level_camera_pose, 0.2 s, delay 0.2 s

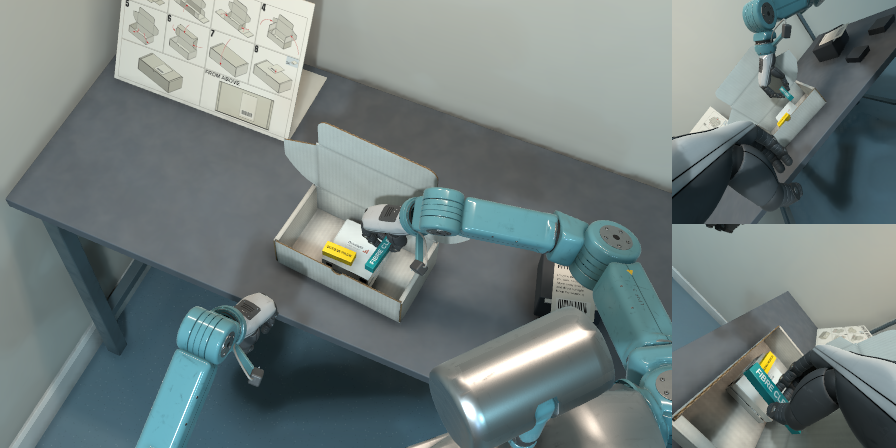R 68 1531 901, 8 99 11, -87 2 49, 13, tips 16 31 124, 21 60 125, 4 58 125. L -153 1484 697, -8 100 4, -51 -1 -86, 26, tips 15 -26 124, 21 -67 125, 4 -67 125. Base. Camera 2454, -1 85 52, 100 1 0
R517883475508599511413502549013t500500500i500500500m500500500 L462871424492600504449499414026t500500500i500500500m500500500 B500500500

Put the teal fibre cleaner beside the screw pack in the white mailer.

R512896481507599511413500549000t501515496i500492497m500495498 L462871424492600504449500414026
